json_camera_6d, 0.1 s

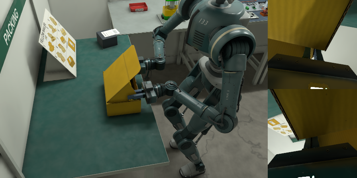R -61 -124 1350, -99 9 -8, 11 62 -78, 2. L -21 31 1180, -97 16 -15, 22 70 -68, 12. Base. Camera 1737, -1 -74 -67
{"right": {"position": [-0.061, -0.124, 1.350], "rotation": [0.019, 0.780, 0.625, 0.113, 0.620, -0.777], "gripper": 0.002}, "left": {"position": [-0.021, 0.031, 1.180], "rotation": [0.006, 0.696, 0.718, 0.223, 0.699, -0.680], "gripper": 0.012}, "base": [0.000, 0.000, 0.000]}

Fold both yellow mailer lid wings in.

{"right": {"position": [-0.062, -0.123, 1.354], "rotation": [0.034, 0.779, 0.626, 0.103, 0.620, -0.778], "gripper": 0.001}, "left": {"position": [-0.014, 0.031, 1.182], "rotation": [0.013, 0.693, 0.721, 0.232, 0.699, -0.676], "gripper": 0.015}, "base": [0.000, 0.000, 0.000]}
